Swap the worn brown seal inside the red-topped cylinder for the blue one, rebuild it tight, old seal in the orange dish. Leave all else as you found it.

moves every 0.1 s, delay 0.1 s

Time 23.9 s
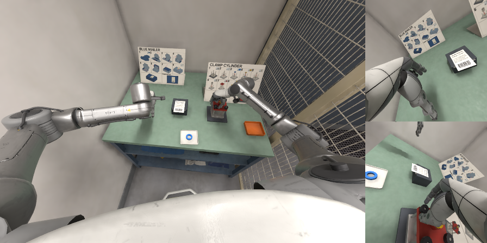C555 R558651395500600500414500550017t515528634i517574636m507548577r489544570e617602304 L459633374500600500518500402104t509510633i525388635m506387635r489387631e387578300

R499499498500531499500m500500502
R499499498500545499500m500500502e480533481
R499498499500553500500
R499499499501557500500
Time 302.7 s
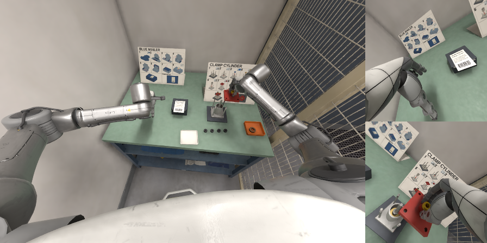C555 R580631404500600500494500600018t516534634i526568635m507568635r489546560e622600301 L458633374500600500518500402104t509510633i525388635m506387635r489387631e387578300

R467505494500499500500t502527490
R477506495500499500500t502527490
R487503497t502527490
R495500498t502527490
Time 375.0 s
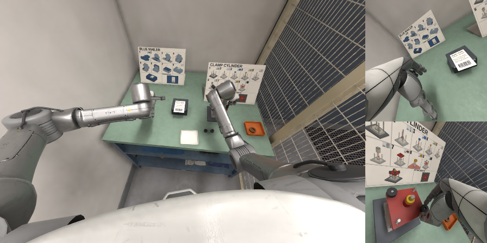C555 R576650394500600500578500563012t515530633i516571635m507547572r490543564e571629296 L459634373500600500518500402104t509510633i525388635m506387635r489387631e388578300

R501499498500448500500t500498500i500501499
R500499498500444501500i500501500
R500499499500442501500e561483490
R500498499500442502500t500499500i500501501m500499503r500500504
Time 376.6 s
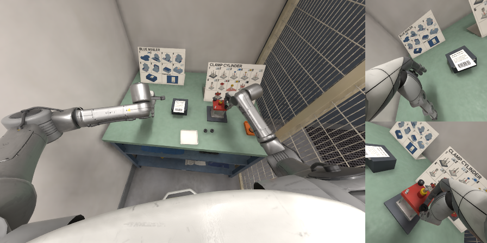C555 R576650394499600499486501599009t516532634i516568635m507548574r490544566e606622288 L458633374500600500518500402104t509510633i525388635m506387635r489387631e387578300

R498498500501558499500t501517495i503483494m500500497r500501497
R498497500500558498500t501517495m500500497r500501497
R498497500500553498500t501511497i502490497m500500499r500500499
R498497500500542498500t500502500i500499500m500500501r500499501
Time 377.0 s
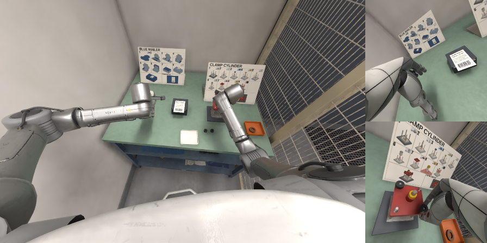C555 R576650394498600500564501577010t515532634i517568635m507548571r490544562e582630291 L459633374500600500518500402104t509510633i525388635m506387635r489387631e387578300

R498497500500529498500t500501500i499501500m500500502r500499502
R499498499499514498500t500500499i499501500
Ri500501500
Rt500499500i500501500
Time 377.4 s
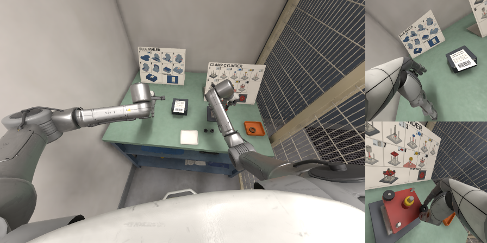C555 R576650394500600500586500551012t515530634i516570636m507548572r490543564e570629298 L459633374500600500518500402104t509510633i525388635m506387635r489387631e388578300

R500498499500500500500t499496500i500504499
hold
Rt500498500i500503500m500500502r500500502
R499500499500496500500m500499504r500500505
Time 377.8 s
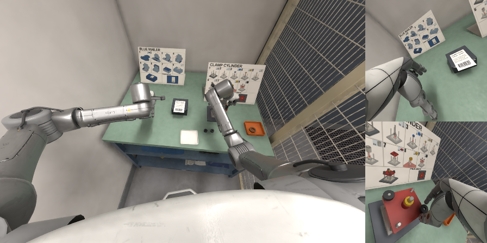C555 R576650394500600500586500551018t515527634i517574635m507548573r490543564e570628298 L459633374500600500518500402104t509510633i525388635m506387635r489387631e387578300

R500499499500485500500m500498504r500500505
R501499499500472500500m500499504r500500504e527503486
R501499498500457500500r500500503
R500499498500447501500m500501502
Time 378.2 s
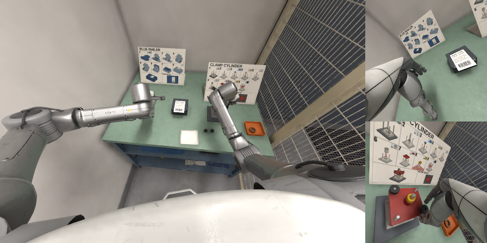C555 R576650394501600500568500573017t515527634i517575635m507546578r490543570e575630295 L459634374500600500518500402104t509510633i525388635m506387635r489387631e388578300

R500499498500443501500m500501502
R500499499500443501500
R500498499500443502500
R500498499500443502500t500503500i499498500
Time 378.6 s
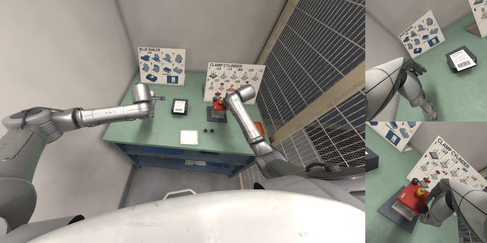C555 R576651394502600499482502598018t515527634i517575635m507547580r490543571e603624289 L459634374500600500517500402104t509510633i525388635m506387635r489387631e387578300

R501498498500443502500t501505500i500496500
R501497498500447503500i500495500
R500496499500458503500t501504500i500495500
R500496500501476502500t500499500i500497500
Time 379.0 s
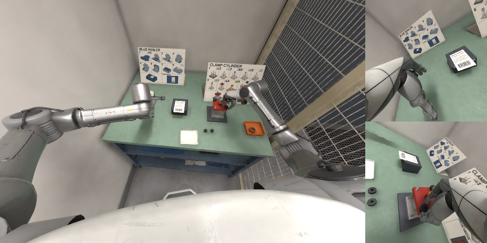C555 R576651394502600499424502565012t515531634i516571636m507547580r490543571e616612294 L458634374500600500518500402104t509510633i525388635m506387635r489387631e387578300

R499497499500501502500t501505498i501495498m500500499r500500499
R499498498500524501500t501513497i502489497m500500497r500500497 L499499498
R499498498500542500500t501518495i502485495m500500496e483528480
R498498498501552500500t501517495r500500497
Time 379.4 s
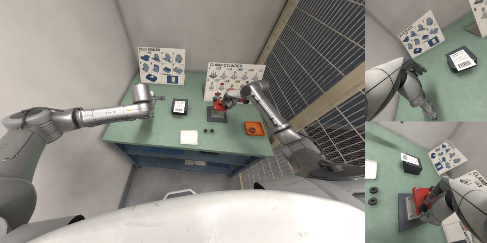C555 R576650394500600499432501573010t516532634i517569635m507547578r490543569e617610294 L458634373500600500518500402104t509510633i525388635m506387635r489387631e387578299

R497498499501556500500t501516495i502484495m500500497r500500497
R497498499501558499500t501516495m500500497r500500497
R497498500501558499500t501516495m500500497r500500497
R497498500501558499500t501516495m500500497r500501497
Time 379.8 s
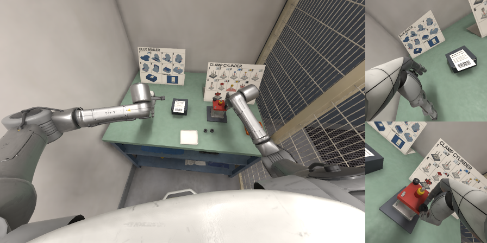C555 R576650394499600499517501599009t516532634i516568635m507547573r490543565e596627288 L458633374500600500518500402104t509510633i525388635m506387635r489387631e387578300

R498497500500557498500t501517495m500500497r500501497
R497497500500553498500t501511497i502491497m500500499r500500499
R497498500500543498500t500502500i500499500m500500501r500499501
R498497500500525498500t500500499i500501500m500500502r500499502
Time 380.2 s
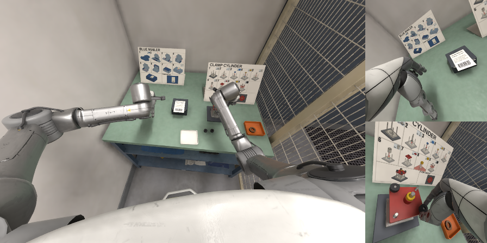C555 R576650394499600500575501566010t515531634i517569635m507547571r490544563e578630294 L459634374500600500518500402104t509510633i525388635m506387635r489387631e388578300

R498497500500499499500t500499500
R500499499500476499500i500500499
R501499498500458499500t500499500e541502481
R501499498500447500500t500498500i500502500
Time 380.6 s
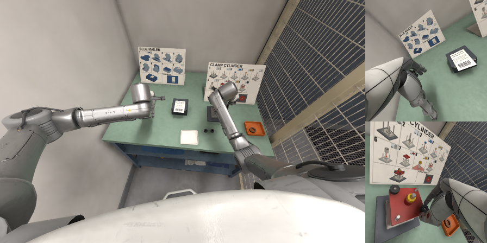C555 R576650394500600500568500573013t515530634i516570635m507547573r490543564e576629295 L459634373500600500518500402104t509510633i525388635m506387635r489387631e388578300

R501499498500443501500
R500499499500442501500
R499498499500442501500i500501500m500500502r500500503
R500498499500442502500t501502500i500499500m499500507r500500507
